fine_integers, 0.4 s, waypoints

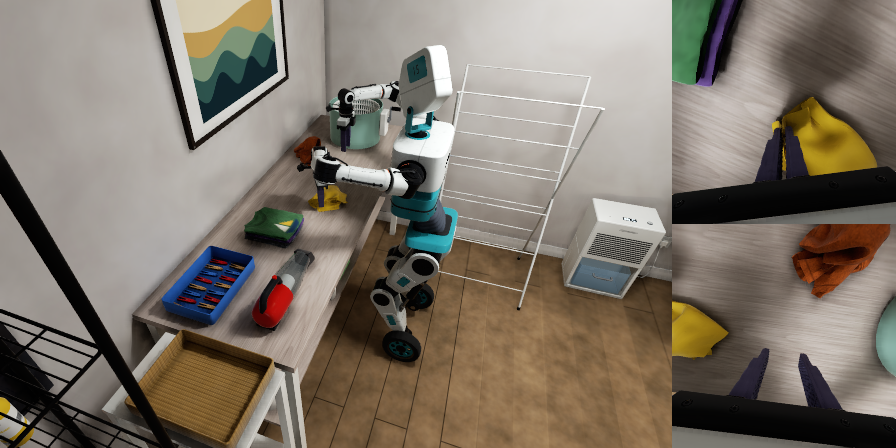R 452 -209 157, 0 0 -100, 1 -100 0, 50. L 449 133 33, 0 0 -100, 54 -84 0, 6. Base. Camera -154 1512 1111, 28 -73 -62, -93 -36 0
45175,-20920,15704,31397,94,-58,5018,44866,13334,3332,30118,8791,47,615,0,0,0

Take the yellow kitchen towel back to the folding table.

45193,-20924,15686,31409,96,-45,5036,44810,13917,5753,30136,8784,58,4615,-13,0,1
